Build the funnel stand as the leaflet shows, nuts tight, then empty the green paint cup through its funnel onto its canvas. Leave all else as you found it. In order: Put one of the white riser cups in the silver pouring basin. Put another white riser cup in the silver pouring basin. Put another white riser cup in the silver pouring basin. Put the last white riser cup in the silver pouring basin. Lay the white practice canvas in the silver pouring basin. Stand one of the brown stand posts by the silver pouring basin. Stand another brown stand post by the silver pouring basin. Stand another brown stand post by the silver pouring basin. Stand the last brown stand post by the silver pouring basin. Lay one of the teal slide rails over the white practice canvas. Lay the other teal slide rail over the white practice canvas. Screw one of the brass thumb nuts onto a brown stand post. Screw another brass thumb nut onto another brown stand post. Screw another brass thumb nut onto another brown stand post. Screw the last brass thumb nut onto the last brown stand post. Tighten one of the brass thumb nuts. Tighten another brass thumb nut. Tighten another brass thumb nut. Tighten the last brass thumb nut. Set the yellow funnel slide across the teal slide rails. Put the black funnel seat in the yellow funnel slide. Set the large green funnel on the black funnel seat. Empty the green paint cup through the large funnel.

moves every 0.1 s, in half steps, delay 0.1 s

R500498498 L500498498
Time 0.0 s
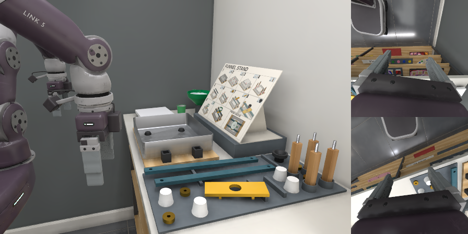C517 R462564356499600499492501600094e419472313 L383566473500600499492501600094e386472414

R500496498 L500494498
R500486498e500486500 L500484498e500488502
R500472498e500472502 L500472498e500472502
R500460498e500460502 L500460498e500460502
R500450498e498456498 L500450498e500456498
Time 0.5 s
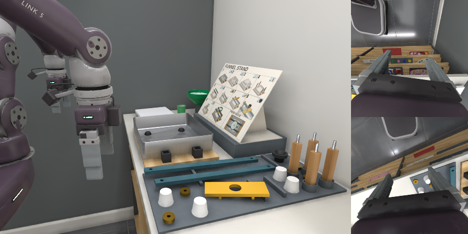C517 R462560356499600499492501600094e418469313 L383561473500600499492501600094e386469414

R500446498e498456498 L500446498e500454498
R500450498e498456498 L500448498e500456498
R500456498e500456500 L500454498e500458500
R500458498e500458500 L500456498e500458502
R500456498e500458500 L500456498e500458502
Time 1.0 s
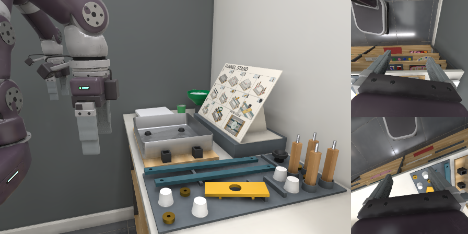C517 R462547356499600499492501600094e418458313 L383548473500600499492501600094e387457414

R500454498e500456500 L500454498e500456500
R500454498e500456500 L500452498e500454500
R500454498e500456500 L500454498e500454502
R500456498e500456500 L500456498e500456502
R500456498e500458500 L500456498e500456500
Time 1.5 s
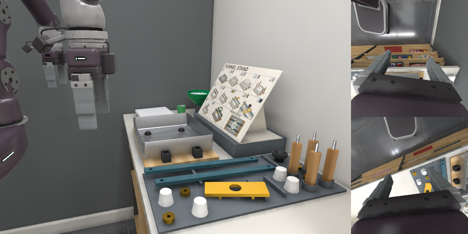C517 R462535356499600499492500600094e418446313 L383537473500600499492501600094e387445414

R500460498e502458502 L499458496e500458502
R501468496e505460503 L499466496e499460506
R499480496e503474503 L500480498e499472506
R500492498
hold
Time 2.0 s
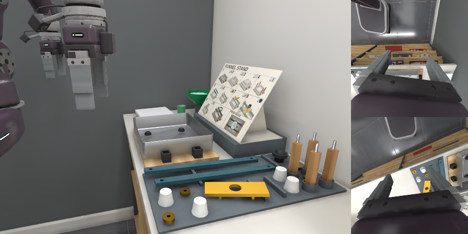C517 R462527355499600499492501600094e419435313 L383529473500600499492501600094e386435414

hold
hold
hold
R501508475503500497462 L523510491506492501468
R502520451507498492500 L546524484514482499500
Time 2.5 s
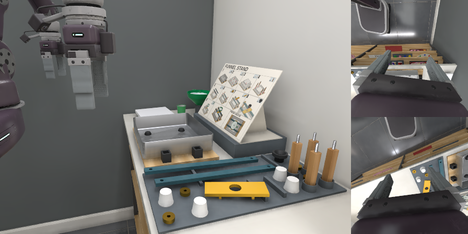C517 R462527355500600500492500600093e419436313 L383529473500600500492500600094e386435414

R502530424508498490500 L571538477522472495500
R504538405509498486500 L588546471525466491500
R504542397508502482500 L600552468526464486500
R504542395508504482500 L602554468526464480500
R504540403504506483500 L596550471524468477500
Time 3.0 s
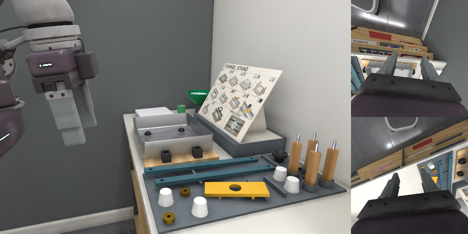C517 R463537333512599508492493599056e413432302 L405541467503598520464482592062e392434409

R505536409502506481500 L588546473519472473500
R505536407500510482500e495498485 L592546472516472470500e535522509
R504540397498514480500 L602550468515472464500
R507542388495516478500 L609550464512472461500
R510544383493518477500 L610548462507474458500
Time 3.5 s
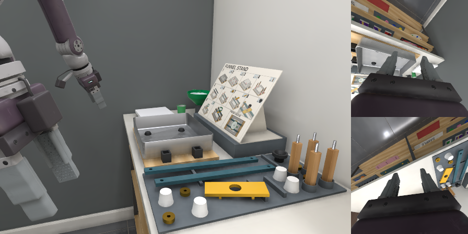C517 R463548308529595508499492600056e412432295 L429555460520590538436482575062e402439411

R507542382491518479500 L591540466502478461500
R505538382490518480500 L564530476499486467500
R504532403488518484500 L538516486500492480500
R501522430489514488500 L515506493
R499512459492508493500
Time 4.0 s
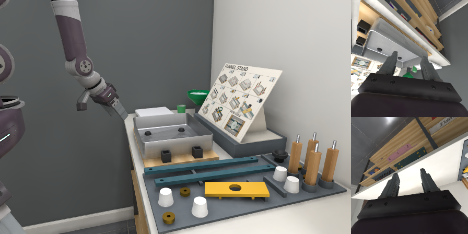C517 R465558282545589496513498599056e423437287 L447563454535582544423499563062e415448416

R500506482 L498498500500500498500
R501500494 L498498500
hold
hold
hold
hold
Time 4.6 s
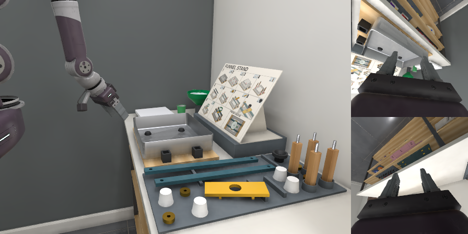C517 R465559278546588493515500599056e426439285 L447563454536582544423500563062e415448416

L498498498
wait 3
B501502501
B504508503
B508518506
B512527509
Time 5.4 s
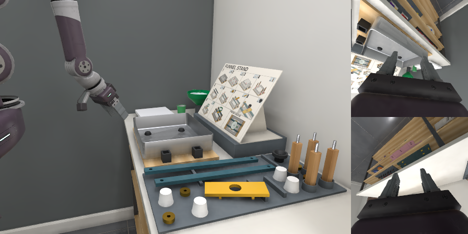C517 R465559279546588494515499599056e426439286 L446563455536582545422500563062e415448417

B515536511
L502502508 B518544514
B521551517
B524556519
B525560519
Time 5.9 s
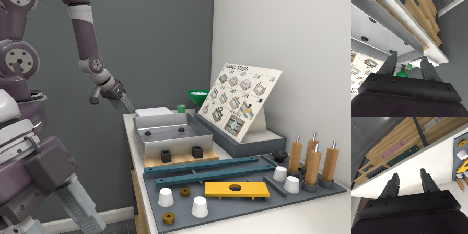C517 R475559305546588496510500599056e435439309 L448563479534582546420500559062e418448440

B526563520
B527564521
B527564521
B526563521
B525560520
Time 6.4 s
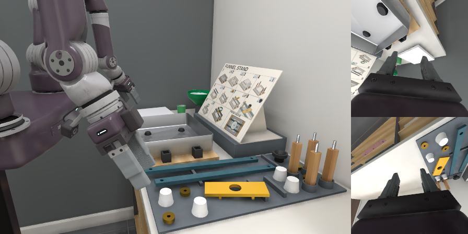C517 R488559347547588499503500600056e448439348 L448563519530582548415500553062e421448477

B523555518
B520548516
B518542514
B515534511
B511525508
